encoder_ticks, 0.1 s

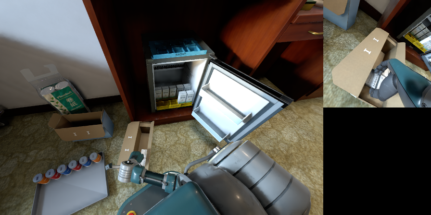R joints -4 5 -44 95 -29 -84 83, 349 8 146, -10 8 -99, 80 -59 -13, 45, tips 15 16 124, 23 77 125, 6 77 125, -10 40 66, -21 39 59. Torso joints 224. Base. Head -32 52. Camera 114 -41 938, 52 -33 -79, -53 -85 0
2000,2107,1542,3124,1721,1096,2997,45,15,16,124,23,77,125,6,77,125,-10,40,66,-21,39,59,224,0,0,2048,1684,2639

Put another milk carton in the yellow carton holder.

2001,2107,1543,3117,1723,1101,2997,46,15,16,124,23,77,125,7,77,125,-10,40,67,-21,39,60,224,0,0,2048,1685,2639
